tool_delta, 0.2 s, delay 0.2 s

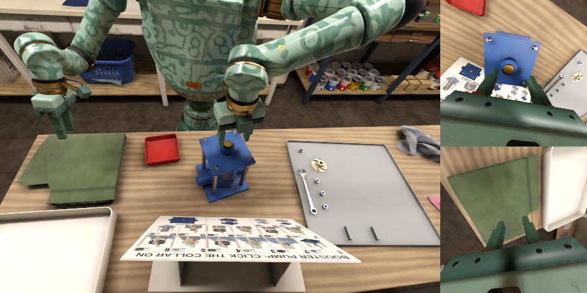R -413 489 387, -7 94 -33, 11 -33 -94, 38. L 71 426 338, 1 100 1, 95 -1 31, 62. Base. Camera 660, 6 81 59, 100 -8 0

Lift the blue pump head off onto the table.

R500500500 L504487499501501492500
